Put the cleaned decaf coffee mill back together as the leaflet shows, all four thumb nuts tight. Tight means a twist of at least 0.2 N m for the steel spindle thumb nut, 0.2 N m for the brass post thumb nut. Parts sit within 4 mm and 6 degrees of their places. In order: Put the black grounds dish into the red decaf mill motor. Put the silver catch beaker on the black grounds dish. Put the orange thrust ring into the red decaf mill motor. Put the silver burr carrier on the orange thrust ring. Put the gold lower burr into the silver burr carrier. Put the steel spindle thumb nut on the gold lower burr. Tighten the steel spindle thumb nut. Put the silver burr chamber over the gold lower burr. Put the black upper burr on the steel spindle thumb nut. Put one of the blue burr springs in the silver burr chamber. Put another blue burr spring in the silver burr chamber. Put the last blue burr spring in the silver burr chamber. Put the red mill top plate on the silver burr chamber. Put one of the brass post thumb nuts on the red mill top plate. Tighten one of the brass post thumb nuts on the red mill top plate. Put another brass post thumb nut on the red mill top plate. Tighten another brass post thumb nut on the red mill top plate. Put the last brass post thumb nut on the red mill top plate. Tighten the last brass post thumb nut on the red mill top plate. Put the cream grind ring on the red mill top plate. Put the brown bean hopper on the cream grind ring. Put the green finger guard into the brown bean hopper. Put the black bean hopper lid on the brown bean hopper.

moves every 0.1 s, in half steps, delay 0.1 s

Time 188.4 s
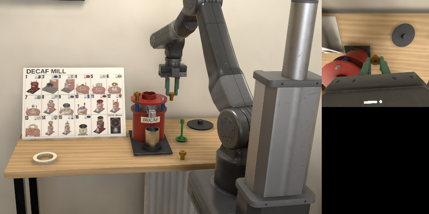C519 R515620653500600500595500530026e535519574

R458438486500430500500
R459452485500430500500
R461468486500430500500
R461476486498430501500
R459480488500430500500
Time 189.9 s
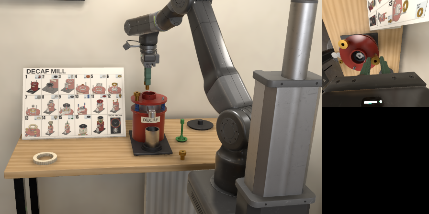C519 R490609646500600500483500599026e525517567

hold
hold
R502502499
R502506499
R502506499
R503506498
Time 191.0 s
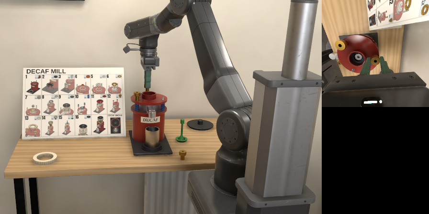C519 R490612646500600500483500599026e525518567

R502508499
hold
R502498499
hold
hold
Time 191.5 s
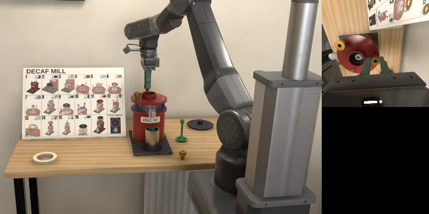C519 R490613646500600500483500599026e525518568

hold
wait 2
R500498497500544500500
R500498497500588500500
R500498497500606500500
R500498497500608500500
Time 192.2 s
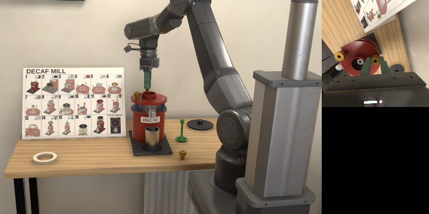C519 R490613646500600500525500597026e525518567

R500498497500608500500
R500498497500606500500
R502498499500606500500
R502498499500608500500
R502498499500608500500
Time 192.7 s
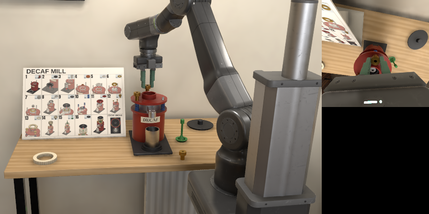C519 R490613646500600500592500540026e525518568

R502498499500608500500
R502498499500608500500
R500498500500608500500
R500498500502606499500
R500498500502606499500
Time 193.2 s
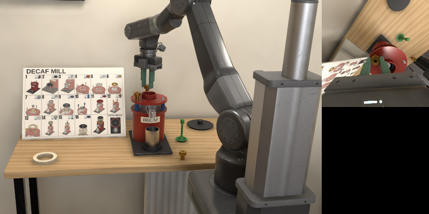C519 R490613646500600500577500436026e525518568

R502498499500608500500
R502498499500608500500
R502498499500608500500
R502498499501608502500
R502498499500606500500
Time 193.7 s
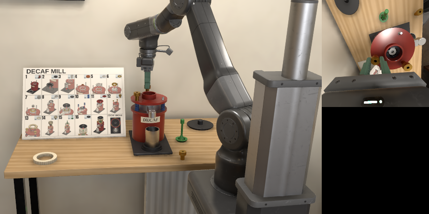C519 R490613646500600500487500401026e525518568

R502498499500598500510
R502498499500560500509
R502498499500512500500
R502498499500454500500
R503498498501412502500
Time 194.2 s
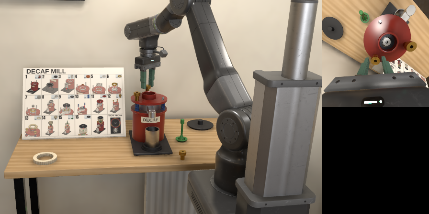C519 R490613646500600500441500419036e525518568

R503498498501394502500
R503498498500392500500
R500500497500392500500
R500500497500392500500
R502498499500390500500
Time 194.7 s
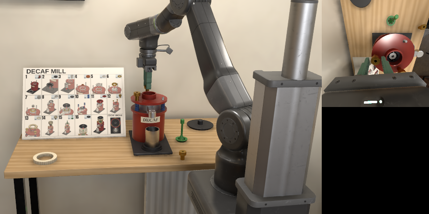C519 R490613646500600500525500403035e525518568

R502498499500390500500
R503498498500392500500
R503498498500392500500
R502498499500392500500
R502498499500392500500
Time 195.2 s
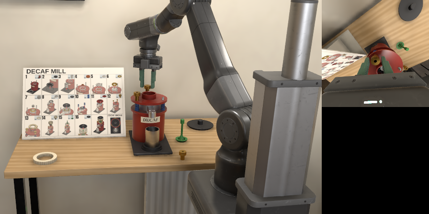C519 R490613646500600500596500470035e525518568

R502498499500392500500
R503498498500392500500
R503498498500390500500
R502498499500390500500
R502498499500392500500
